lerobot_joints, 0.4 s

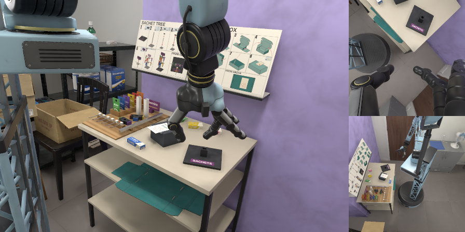R joints 67 41 28 140 25 5 -55, 419 -190 267, 21 27 -94, 95 -28 13, 49, tips 0 -45 176, 30 119 162, 0 27 178, -30 119 162. Torso joints 734. Base. Camera 111 -693 552, 39 84 -37, 92 -39 7
{"j1.pos": 66.8, "j2.pos": 41.2, "j3.pos": 27.5, "j4.pos": 140.1, "j5.pos": 24.8, "j6.pos": 5.3, "j7.pos": -54.5, "grip.pos": 32, "thumb_x.pos": 0.0, "thumb_y.pos": -45.4, "thumb_z.pos": 176.4, "index_x.pos": 30.3, "index_y.pos": 118.9, "index_z.pos": 162.0, "middle_x.pos": 0.0, "middle_y.pos": 26.9, "middle_z.pos": 178.1, "ring_x.pos": -30.3, "ring_y.pos": 118.9, "ring_z.pos": 162.0, "t1.pos": 733.5, "forward.pos": 0.0, "left.pos": 0.0, "turn_left.pos": 0.0}

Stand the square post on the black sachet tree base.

{"j1.pos": 70.7, "j2.pos": 56.1, "j3.pos": 36.9, "j4.pos": 145.4, "j5.pos": 22.9, "j6.pos": -17.5, "j7.pos": -32.1, "grip.pos": 19, "thumb_x.pos": 0.0, "thumb_y.pos": -31.2, "thumb_z.pos": 175.4, "index_x.pos": 30.3, "index_y.pos": 124.4, "index_z.pos": 156.5, "middle_x.pos": 0.0, "middle_y.pos": 22.9, "middle_z.pos": 177.6, "ring_x.pos": -30.3, "ring_y.pos": 124.4, "ring_z.pos": 156.5, "t1.pos": 733.2, "forward.pos": 0.0, "left.pos": 0.0, "turn_left.pos": 0.0}
